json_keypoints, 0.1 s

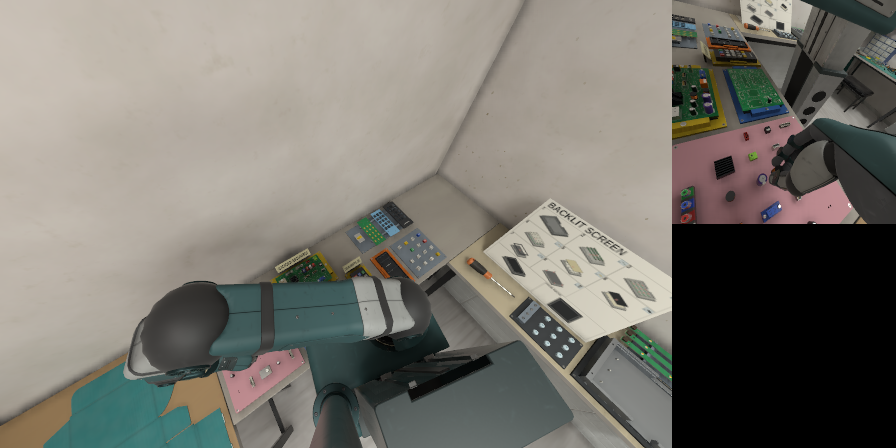R 149 396 884, 37 -1 -93, -60 -77 -23, 4, tips 15 37 124, 23 58 125, 6 56 126. Base. Camera 6 151 1683, 51 -18 -84, -32 -95 0
{"arm": {"points": [104.7, 398.1, 995.5, 156.5, 405.7, 886.8, 141.7, 387.1, 881.2], "thumb": [15.1, 37.3, 124.4], "index": [23.4, 57.5, 125.4], "middle": [5.8, 56.0, 125.8]}, "base": [0.0, 0.0, 0.000]}

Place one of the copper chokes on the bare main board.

{"arm": {"points": [108.9, 408.3, 990.0, 173.5, 409.3, 888.4, 158.7, 398.1, 880.9], "thumb": [14.8, 44.3, 122.4], "index": [23.3, 55.2, 124.8], "middle": [6.5, 52.5, 124.4]}}
